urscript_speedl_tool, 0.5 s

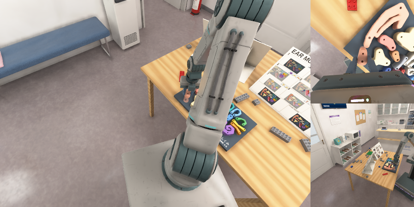R 187 707 512, 0 100 0, 100 0 -5, 31. Base. Head -16 58. Camera 788, 0 85 53, 100 0 0

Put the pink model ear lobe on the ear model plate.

speedl(in_tool([-0.008, -0.003, 0.014, 0.00, 0.01, 0.01]), a=5)
rq_move(208)
set_base([0.000, 0.000, 0.000])
set_head([0.00, 0.00])
